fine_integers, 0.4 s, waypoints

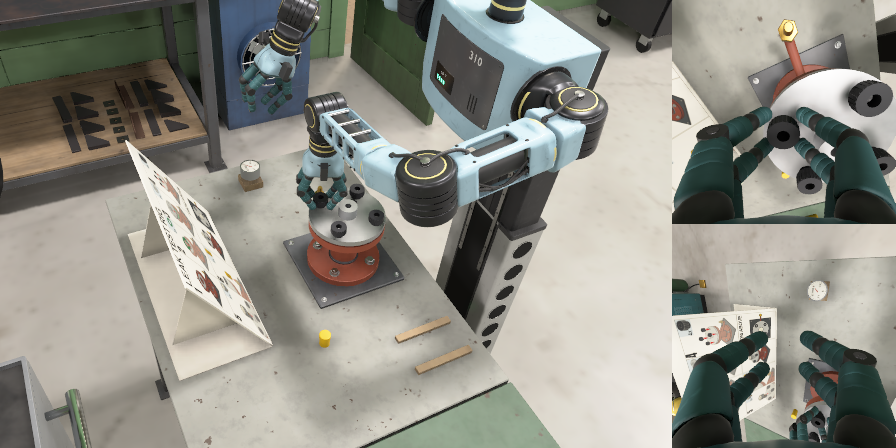R 419 -285 289, 37 -5 -93, -93 -5 -37, 31, tips 18 -23 131, 19 23 131, -19 24 131, -19 -24 131. L 369 -63 177, 0 0 -100, -92 40 0, 23, tips 19 19 132, 19 -19 131, -19 -18 131, -19 19 131. Base. Camera 817 791 1073, -35 -61 -71, -90 44 6
41889,-28528,28916,-20718,19982,-4548,3056,1849,-2326,13117,1857,2350,13144,-1857,2372,13111,-1857,-2368,13125,36911,-6324,17690,17256,-26208,-10,2259,1854,1936,13167,1857,-1943,13143,-1857,-1830,13145,-1857,1911,13126,0,0,0

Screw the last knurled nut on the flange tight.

41919,-28543,28903,-20716,19983,-4546,3057,1850,-2319,13115,1857,2349,13148,-1857,2405,13087,-1857,-2410,13095,36978,-6335,17725,28249,-13662,-15,1993,1845,1827,13145,1857,-1825,13137,-1857,-1734,13149,-1857,1836,13100,-9,5,0
